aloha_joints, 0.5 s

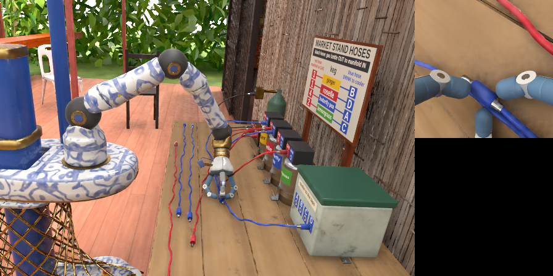R joints -1 52 14 97 121 -59 146, 538 -57 9, 0 -61 -79, 1 79 -61, 29, tips 0 -23 133, 19 10 132, -20 11 132. Torso joints 499. Base. Camera 404 -1018 606, 7 93 -36, 100 -4 7
[-0.018, 0.906, 0.244, 1.694, 2.103, -1.036, 2.547, 0.20, 0.000, -0.023, 0.133, 0.019, 0.010, 0.132, -0.020, 0.011, 0.132, 0.499, 0.000, 0.000, 0.000]

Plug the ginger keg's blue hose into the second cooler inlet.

[-0.037, 0.885, 0.242, 1.751, 2.044, -0.989, 2.545, 0.19, 0.000, -0.020, 0.133, 0.018, 0.011, 0.134, -0.018, 0.010, 0.133, 0.499, 0.000, 0.000, 0.000]
